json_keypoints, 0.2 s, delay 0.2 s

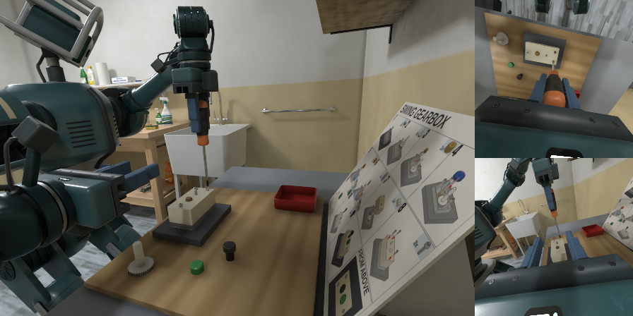R 411 -261 1050, 18 98 0, 98 -18 -1, 46. L 447 -59 1089, -1 0 -100, 21 98 0, 29. Base. Camera 641 -580 1159, -20 94 -26, 98 20 -6
{"right": {"points": [389.8, -379.6, 1050.0, 378.2, -255.6, 1050.4, 443.5, -267.2, 1049.7]}, "left": {"points": [449.2, -59.5, 1209.0, 452.5, -35.0, 1089.1, 442.3, -82.7, 1089.0]}, "base": [0.0, 0.0, 0.000]}

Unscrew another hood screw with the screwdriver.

{"right": {"points": [390.0, -379.6, 1049.7, 378.3, -255.6, 1050.1, 443.6, -267.2, 1049.4]}, "left": {"points": [449.6, -59.5, 1208.3, 458.2, -53.3, 1088.3, 439.4, -62.0, 1088.3]}, "base": [0.0, -0.1, 0.000]}
